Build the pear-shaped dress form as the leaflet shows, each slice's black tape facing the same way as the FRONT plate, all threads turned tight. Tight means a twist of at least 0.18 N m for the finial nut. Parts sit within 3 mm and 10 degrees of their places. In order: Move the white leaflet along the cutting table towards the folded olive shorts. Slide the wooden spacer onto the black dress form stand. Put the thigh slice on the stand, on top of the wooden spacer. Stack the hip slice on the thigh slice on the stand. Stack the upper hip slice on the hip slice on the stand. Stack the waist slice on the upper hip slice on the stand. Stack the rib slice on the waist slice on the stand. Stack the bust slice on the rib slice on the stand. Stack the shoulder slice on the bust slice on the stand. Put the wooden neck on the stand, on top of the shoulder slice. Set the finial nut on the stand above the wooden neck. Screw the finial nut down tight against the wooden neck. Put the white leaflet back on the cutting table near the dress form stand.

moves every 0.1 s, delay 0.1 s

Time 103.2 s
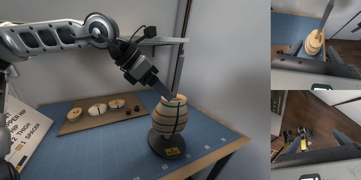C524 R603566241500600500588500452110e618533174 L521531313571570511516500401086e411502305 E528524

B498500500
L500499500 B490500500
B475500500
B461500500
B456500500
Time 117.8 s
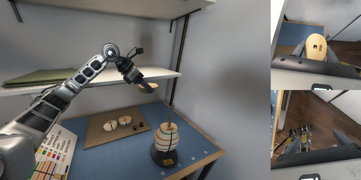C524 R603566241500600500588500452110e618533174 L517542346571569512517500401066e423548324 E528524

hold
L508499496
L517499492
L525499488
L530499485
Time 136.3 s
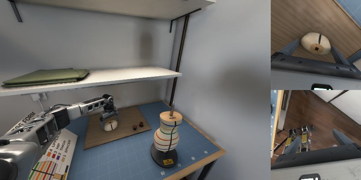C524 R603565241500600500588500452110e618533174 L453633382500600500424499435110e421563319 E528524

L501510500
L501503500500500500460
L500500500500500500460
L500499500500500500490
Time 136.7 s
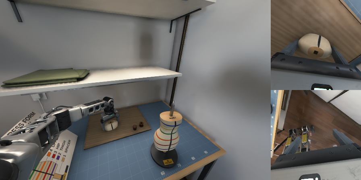C524 R603565241500600500588500452110e618533174 L453637382500600500423500436106e422565319 E528524

L500499500500500500490
L500499500500500500490
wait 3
L500500500
hold
hold
L500492500
L501482500
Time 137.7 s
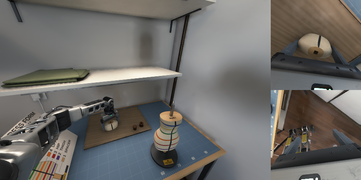C524 R603565241500600500588500452110e618533174 L453636382500600500423500436106e422565319 E528524

L502472501
L505468499500501500500
L515469491501503502500
L528475482502504503500
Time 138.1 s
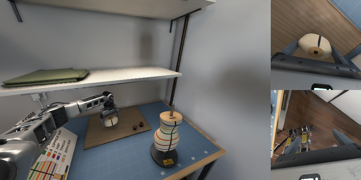C524 R603565241500600500588500452110e618533174 L455625382499600501423500437106e420561319 E528524

L538485474502505503500
L543493470501506503500
L545496468501507503500
L545492470501506504500
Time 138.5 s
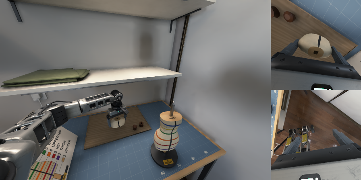C524 R603565241500600500588500452110e618533174 L471619370495600504418498443106e420560320 E528524

L544483473501506503500
L542475477501506502500
L539467481500505502500
L536461485499505501500
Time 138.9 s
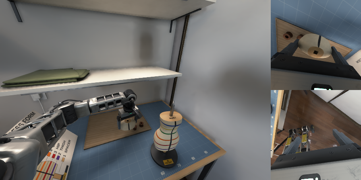C524 R603565241500600500588500452110e618533174 L490611359491599507413495451106e429561323 E528524

L533455490499504500500e527477512
L530453494500504500500e525464512
L527451496500504500500e524457510
L526450497499504499500e521456506
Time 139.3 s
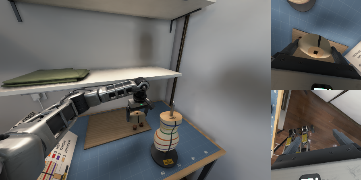C524 R603565241500600500588500452110e618533174 L503591355490599507410494456106e440551328 E528524

L526450496499503498500e521454502
L527451494499503498500e523455499
L529453491499504497500e524460496
L532454488499504497500e526462493
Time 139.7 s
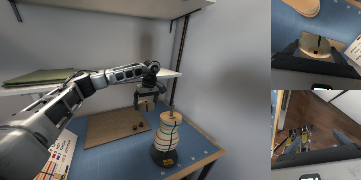C524 R603566241500600500588500452110e618533174 L515570353493600505408496461106e450532329 E528524

L532458485498504497500e527468491
L531461484498503497500e527470489
L527467486498503497500e524476489
L523471488498502497500e522482490
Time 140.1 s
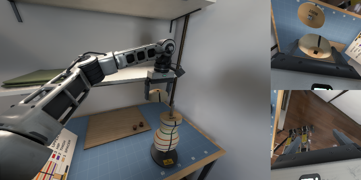C524 R603566241500600500588500452110e618533174 L528553346498600503406499466106e461517326 E528524

L517478490498501498500e517486491
L512483492498501499500e512486491
L506491496e507491494
L502497499
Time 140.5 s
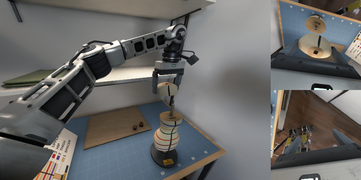C524 R603565241500600500588500452110e618533174 L535544342500600500405500468106e469509321 E528524

hold
hold
hold
L505499493
L510499486
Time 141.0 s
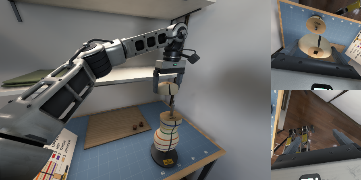C524 R603565241500600500588500452110e618533174 L535543342500600500405500468106e470509321 E528524

L513501481
L513503481
L510506486
L506507491
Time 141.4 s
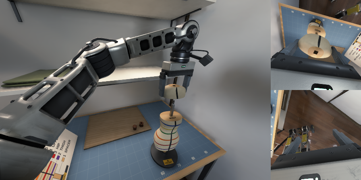C524 R603565241500600500588500452110e618533174 L540544335500600500405500468106e472509320 E528524

L503508495
L502508498
L501509500
L500509500
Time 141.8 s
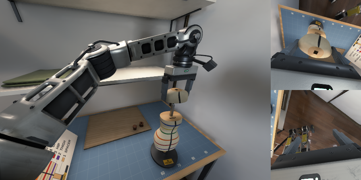C524 R603565241500600500588500452110e618533174 L542548333500600500405500468106e473510320 E528524

L499511500
L499512500
L500513501
L500514500
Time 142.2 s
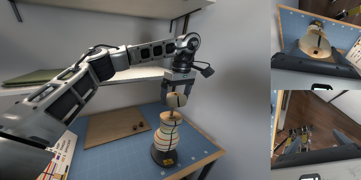C524 R603565241500600500588500452110e618533174 L541553333500600500405500468106e472512321 E528524

L500518500
L501524502501499499500
L501526502
L501526502
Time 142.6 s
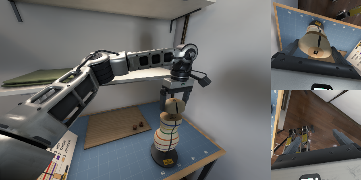C524 R603565241500600500588500452110e618533174 L541561332500600500405500467106e471516323 E528524

L501522502
L501516502501500500510
L501508502
L501503500
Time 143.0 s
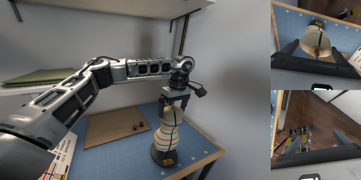C524 R603565241500600500588500452110e618533174 L541569333500600501406500467110e470520324 E528524

hold
hold
hold
L501490500
L501478500
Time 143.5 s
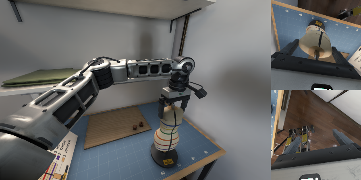C524 R603565241500600500588500452110e618533174 L541569333500600501406500467110e470520325 E528524

L501466500e503483494
L499464502500499500500e502481493
L490479514498491498500
L481499528497482496460
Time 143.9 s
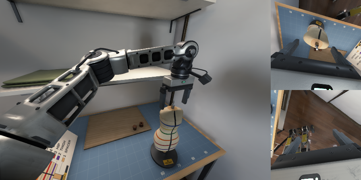C524 R603566241500600500588500452110e617533174 L541556334500600501406501466110e471514323 E528524

L476516534497476494460
L477525531497474493460
L478533524496473491485
L480539518496474489500
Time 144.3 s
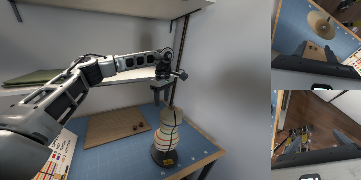C524 R603566241500600500588500452110e618533174 L532563347510599497424506435056e460518326 E528524

L482546510496475487500
L485549505496476486500
L486550505495477485500e457526497
L486549508495477484500
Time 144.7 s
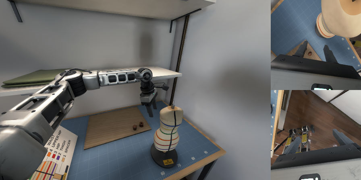C524 R603566241500600500588500452110e618533174 L524583351530595498455513411056e442530329 E528524

L487545516495477484500
L487539525495477484500
L488531536495477484500
L489524544494477484500
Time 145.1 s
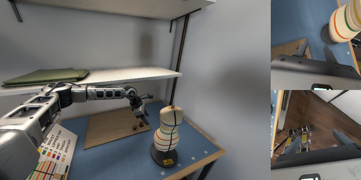C524 R603565241500600500588500452110e618533174 L519601359551586505491511401056e428541326 E528524

L490520548495478484500
L491520547496480485500
L493522539498484488500
L496524528499488492500
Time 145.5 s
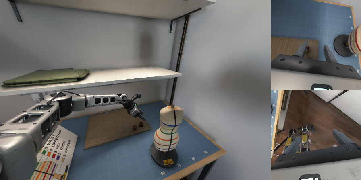C524 R603565241500600500588500452110e618533174 L515610379565574517524502403056e425550324 E528524

L499522516500493496500
L500518508501497498500
L500511503
hold
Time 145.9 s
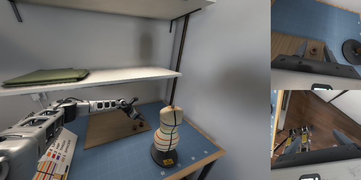C524 R603565241500600500588500452110e618533174 L514619386568570523533500405056e428558324 E528524

hold
hold
hold
L500510500
L501521500
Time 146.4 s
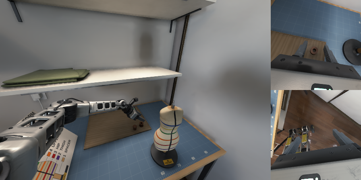C524 R603565241500600500588500452110e618533174 L514620386568570524532500405056e429558324 E528524

L501528499
L500528500
L500524500
L500517500
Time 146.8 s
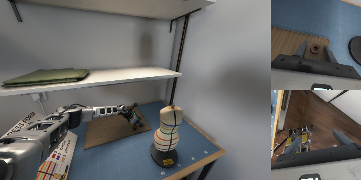C524 R603565241500600500588500452110e618533174 L514631386568570523532500405056e432564323 E528524

L500509500
hold
hold
L500500500500500500460
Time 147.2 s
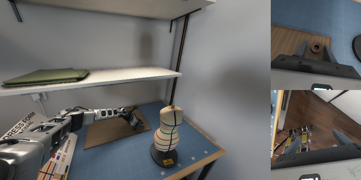C524 R603565241500600500588500452110e618533174 L514635385568570524532500405056e434567322 E528524

L500500500500500500460
L500500500500500500460
L500500500500500500490
L500500500500500500490
L500499500500500500490
hold
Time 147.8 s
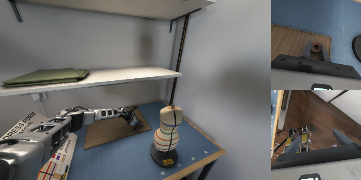C524 R603565241500600500588500452110e618533174 L514635385568570524532500405029e434567322 E528524

L500500500
hold
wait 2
L500492500
L500483499
